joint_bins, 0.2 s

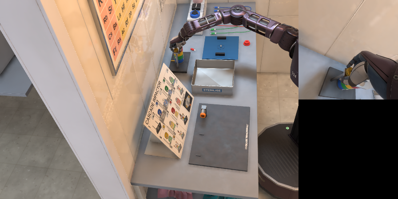R joints 110 67 -120 64 73 -58 53, 538 -558 913, 0 0 -100, 66 -75 0, 16, tips 15 20 104, 12 61 105, 5 37 62, -9 34 55, -18 33 50. Torso joints 573. Base. Camera 988 878 2142, -11 -68 -73, -94 31 -15

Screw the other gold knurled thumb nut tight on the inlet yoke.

129 132 129 129 127 128 125 56 127 126 128 128 128 128 128 128 128 128 128 128 128 128 128 128 128 128 128
